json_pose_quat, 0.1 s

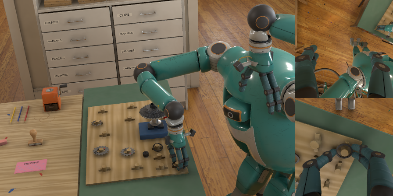R 377 -58 28, 0 3 -100, -2 100 3, 37, tips 0 -27 145, 12 27 146, -12 27 147. L 302 320 470, 0 0 -100, 0 -100 0, 126, tips 0 75 145, 12 -74 147, -12 -74 147. Base. Camera 1024 1226 1092, -34 -81 -47, -90 42 -7
{"right": {"position": [0.377, -0.058, 0.028], "rotation": [0.002, -0.011, 1.000, 0.014], "gripper": 0.037, "thumb": [0.000, -0.027, 0.145], "index": [0.012, 0.027, 0.146], "middle": [-0.012, 0.027, 0.147]}, "left": {"position": [0.302, 0.320, 0.470], "rotation": [0.001, -1.000, 0.000, -0.001], "gripper": 0.126, "thumb": [0.000, 0.075, 0.145], "index": [0.012, -0.074, 0.147], "middle": [-0.012, -0.074, 0.147]}, "base": [0.000, 0.000, 0.000]}

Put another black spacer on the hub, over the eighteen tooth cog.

{"right": {"gripper": 0.021, "thumb": [0.000, -0.022, 0.144], "index": [0.012, 0.024, 0.145], "middle": [-0.012, 0.024, 0.147]}}
